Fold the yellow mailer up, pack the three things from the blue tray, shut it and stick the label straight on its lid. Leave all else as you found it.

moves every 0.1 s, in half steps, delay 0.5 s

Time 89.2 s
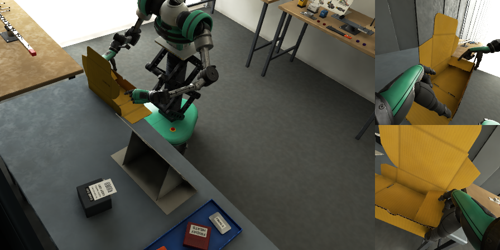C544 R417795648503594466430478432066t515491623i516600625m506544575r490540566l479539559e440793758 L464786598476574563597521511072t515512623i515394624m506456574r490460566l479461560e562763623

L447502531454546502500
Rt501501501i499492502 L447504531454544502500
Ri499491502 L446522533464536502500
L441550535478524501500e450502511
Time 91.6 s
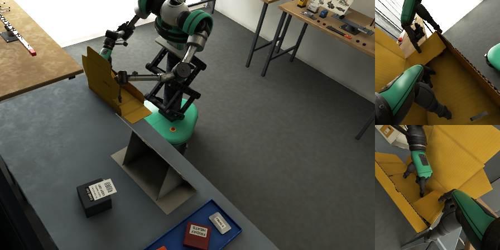C544 R413794651500598481465482408066t515488623i515595626m506544575r490540566l479539559e427786759 L430808619499600499572500430074t515514622i515394624m506456574r490460566l479461560e524763626

Ri498504499 Li501503501
Ri498504499 Lt499493502i501505502
Ri498503499 Li501507502
Rt501501500 Li501509503
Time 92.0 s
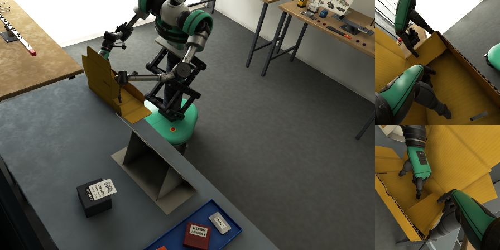C544 R410794646495599487465486407065t515487623i516592627m506544575r490540566l479539559e425784753 L430808619499600499572500430074t515514623i515394623m506456574r490460566l479461560e524763626

Ri498502499 Lt499492502i501510503
Li501512503
Li501513504
Ri498500500 Lt498490503i501514504
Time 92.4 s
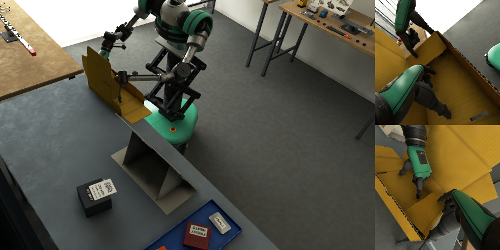C544 R410794646495599487465486407067t515487623i516595626m506544575r490540566l479539559e425784752 L430808619499600499572500430074t515514623i515394623m506456574r490460566l479461560e524763626

hold
Ri499499501 Lt498489503
Ri499498500 Lt498488503i501513503
Ri499498500
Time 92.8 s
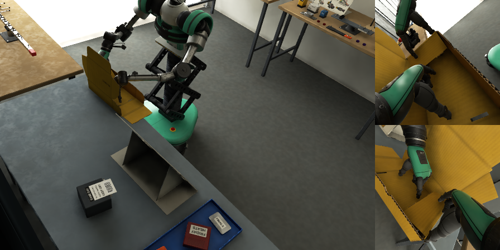C544 R410794646495599487465486407067t515489623i515597625m506544575r490540566l479539559e425784752 L430808619498600500572501430074t515515622i515395623m506456574r490460566l479461560e524763626

Ri499499500
Rt501501499 Lt499487504
Rt501502500
Rt500501501 Lt499486504
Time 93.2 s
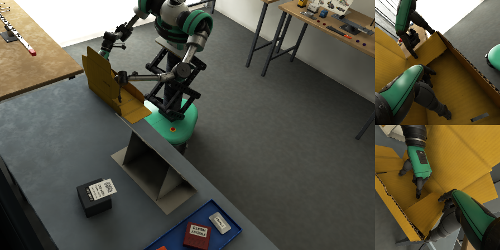C544 R410794646495599487465486407067t515489623i515597626m506544575r490540566l479539559e425784752 L430808619498600500572501430074t515515622i515396624m506456574r490460566l479461560e524763626

Rt499499501 Lt498486504
Rt499499500
Rt500499500i499500500 Lt498485504
hold
Rt501500500
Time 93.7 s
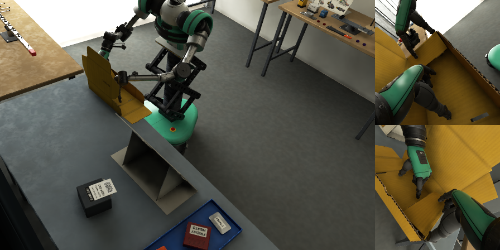C544 R410794646495599487465486407065t516490622i515597626m506544575r490540566l479539559e425784752 L430808619498600500572501430074t515514622i515396624m506456574r490460566l479461560e525763626

hold
Ri499501499 Lt499484504
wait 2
Rt501500500 Lt498484504
hold
Ri499499501
Ri500498501 Lt499483504
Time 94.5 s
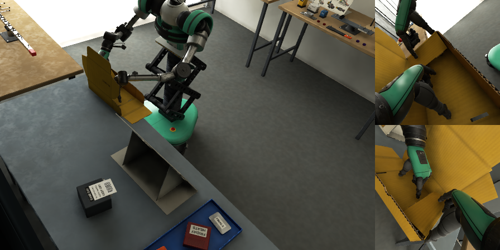C544 R410794646495599487465486407067t515488623i515597626m506544575r490540566l479539559e425784752 L430808619498600500572501430073t515514622i515395624m506456574r490460566l479461560e525763626

hold
Rt501501500
Lt498483504
Rt500508502i499495501
R496512498504498500500t500512502i499493500
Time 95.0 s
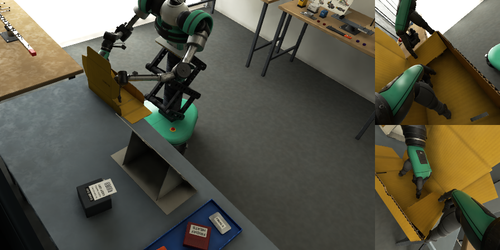C544 R410794646495599487465486407067t515488623i515598626m506544575r490540566l479539559e425784752 L430808619498600500572501430073t515513623i515395624m506456574r490460566l479461560e525763626

R497512501505494498500t500516501i499490499 Lt498482504
R497512503508490497500t500513500
R498512504509490495500t501511500i500487500
R499512502510490498500t501512500i500484501
R499514502510490498500t501513500i500484501 Li500514503
R497514501511490496500i500485501 Lt498482504
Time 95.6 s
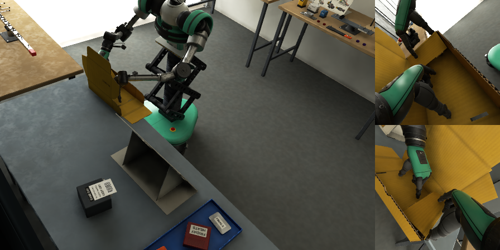C544 R410794646495599487465486407061t515494624i516596626m506544575r490540566l479539559e425784752 L430808619499600500572501430072t515513623i515395624m506456574r490460566l479461560e524763626

R496514498511488496500t501503500i500487500
R493514495512488497500t501497500i500488500
R494514493512488497500t501504500i500495500m500500499
R494514493512488497500t502522497i502480498m500500497r500500497l500500498 Lt498481504
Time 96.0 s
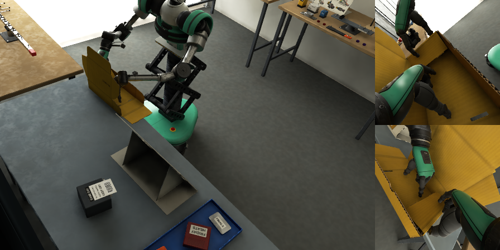C544 R410794647497600491474490404043t514509624i515591625m506544575r490540566l479539559e423782752 L430808619499600500572501430072t515513623i515395624m506456574r490460566l479461560e525763626

R493514495512488497500t504539489i504464491
R494516493516486498500t505540487i504460488m500500497r500500497l501500497
R498514490518484499500t506536486i503469488m500500497r500500497
R496514489520484500500t507527492i501484495m500500497r500500497l501501498
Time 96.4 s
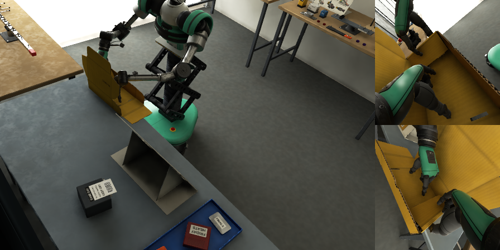C544 R410795647499600496481496402036t514513624i515584625m506544575r490540566l479539559e421781750 L430808619499600499572501430072t515513623i515395624m506456574r490460566l479461560e525763626

R495516491520484498500t507519495i500493498m500500497r500500497l500500498
R495520491522484499500t507511498i499502501m500500497r500500497l500500498 Lt499481504
R495522491522482499500t506508499i498506502m500500497l500500498
R494522489523478501500t506506499i499507502m500500497r500501497l500501498
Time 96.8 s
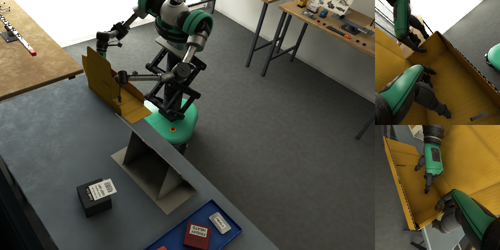C544 R410796647500600504491504401011t511528622i518563623m506544571r490540563l479539557e420778747 L430808619499600499572501430072t515513623i515395624m506456574r490460566l479461560e525763626

R495522487523472503500t505504499i499506501r500501498 Li501514504
R497518488522468505500t503502500m500501499r500502499 Li501514504
R498518488522468505500t501502500i499503500m500500502r500501501l500500501 Li501514503
R500516489522468505500t499501500m500500503r500500503l500500502 Lt499481504i501514503
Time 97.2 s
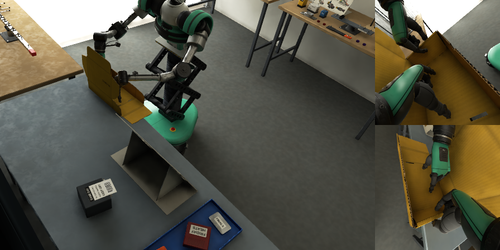C544 R410796647499599516503516401010t511527623i517561623m506544567r490540560l479540554e418774740 L430808619499600499572500430072t515513623i515395623m506456574r490460566l479461560e525763626

R500514489521468507500m500499504r500499504l500499503
R500516491520470509500t499502500i500501501m500500504l501499503e500468465
R501520492520474509500r500500503e498466469
R501522492518476508500m500500502l500500502e502472470
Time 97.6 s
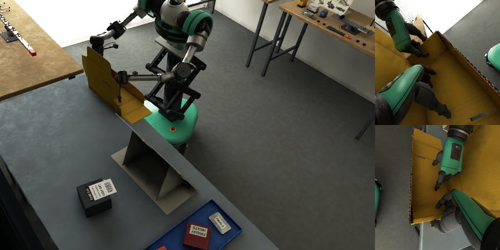C544 R409798646493595530521531407016t515526624i516570625m506544565r490541557l479541552e417769732 L430808619499600499572500430072t515513623i515395624m506456574r490460566l479461560e525763626

R504524491518476508500t500505500m500500502
R501520492513484506500t500507499r500500501
R499518493l500500501
Rt499512499m500500501
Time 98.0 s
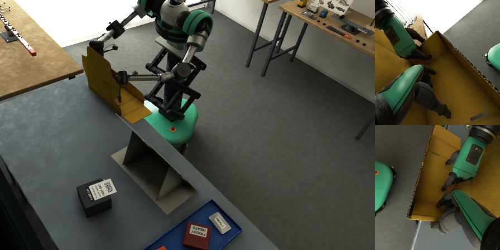C544 R409800646479588541540547421022t515521625i515573625m506544570r490541562l479540556e417761723 L430808619499600499572500430072t515512623i515395624m506456574r490460566l479461560e524763626

Rt498516498i501495499
Rt497520497i501492498m500500498r499500498l501500498
Rt498525496i502487497m500500497r499500497 Li502514504
Rt498528495i502482496m500500497l501501498
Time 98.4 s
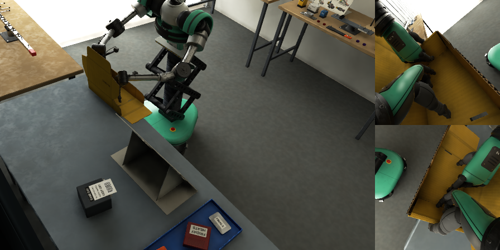C544 R409801645469583546547555431030t515514625i515574626m506544572r490541563l478540557e418758719 L430808619499600499572500430072t515512623i515395623m506456574r490460566l479461560e524763626

Rt498530494i502479496m500500497r500500497l500501498
R499516493504500502500t498529494i502480495m500500497l500500498
Rt502526495i502482496m500500497r500501497l500500498
Rt502524496i502485496m500500497r500501497l500501498
Rt503535491i503474492m500501498r500501498l500501498
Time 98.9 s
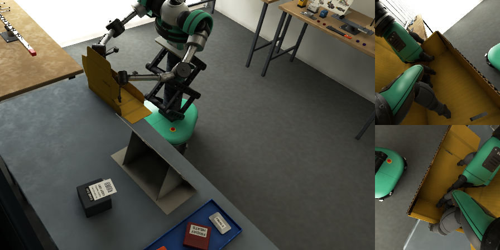C544 R409801645469584545547555431027t515517624i516574625m506544569r490541561l479540556e418758719 L430808619499600499572500430072t515512623i515395624m506456574r490460566l479461560e524763626

R499516493t504546483i505463484m500501498r500501499
Ri505463484r500501499l500500499
R499518493i505469485m500501499
Ri503484492 Lt500481504
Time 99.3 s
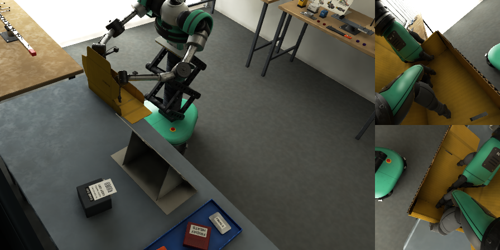C544 R409801646469584545547554431024t515519624i516571625m506544566r490541558l478540553e418759720 L430808619499600499572500431072t515512623i515395624m506456574r490460566l479461560e525763626

Rm500500499 Li502513503
R500520489
Rr500501499
R500520489
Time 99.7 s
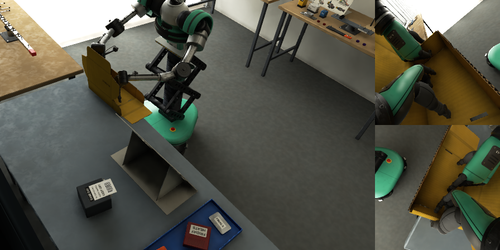C544 R408801646469584544548554431006t517528622i518553620m506545564r490542557l478541552e417759720 L430808619498600499572501431072t515513623i515396624m506456574r490460566l479461560e525763626

hold
R497520492507502503500
R495518496504502502500 Lt500482504
R493516497502502501500
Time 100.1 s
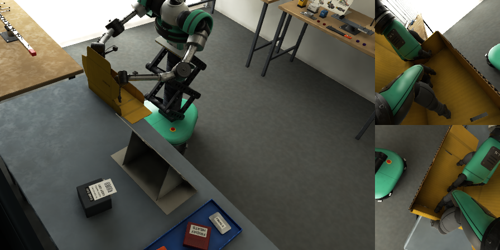C544 R408801646470585543549553430007t516527622i517554620m506545563r490543556l478541552e417759721 L430808619498600499572501431072t515513623i515395624m506456574r490460566l479461560e525763626

R489516500502502501500
R489516500504502502500
hold
R491518496507502505500t504531486i504480490 Lt500483504
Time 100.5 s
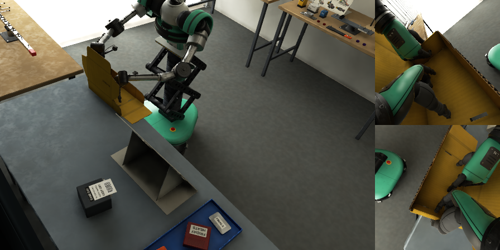C544 R408801647471586542549551430005t516529622i517554620m506545563r490543556l478541551e417759721 L430808619498600499572501431072t515513623i515395624m506456574r490460566l479461560e525763626

Lt501483504
Lt501484504
hold
hold
